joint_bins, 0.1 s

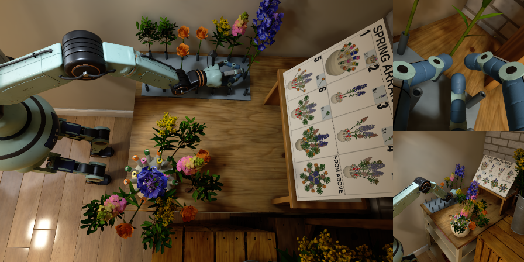R joints -13 55 75 -9 -41 93, 787 223 94, 93 32 -15, 33 -94 0, 17, tips 0 -17 147, 14 8 147, -15 8 147. Torso joints 204. Base. Camera 589 -324 955, 4 32 -95, 100 1 4

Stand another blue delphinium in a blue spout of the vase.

128 131 124 127 128 130 31 128 128 128 128 128 128 128 128 128 128 128 128 128
